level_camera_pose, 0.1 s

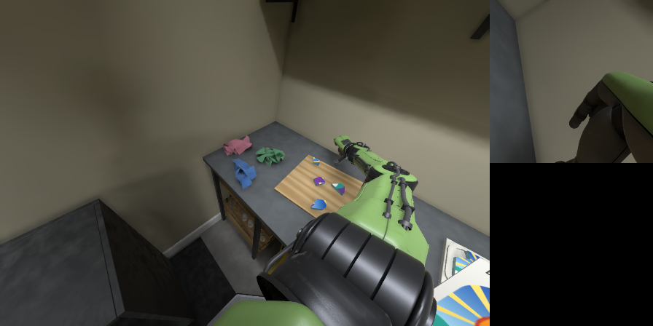R 502 569 672, 38 80 46, -20 -41 89, 29, tips 15 17 124, 15 77 125, 6 44 74, -10 40 66. Base. Head -40 45. Camera 664, 0 71 71, 100 0 0
R626642418538580546480459589029t500500500i500500500m500500500r500500500 B500500500 E500500

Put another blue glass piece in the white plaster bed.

R627642421546581538505456589029m500500499r500500499 E501500
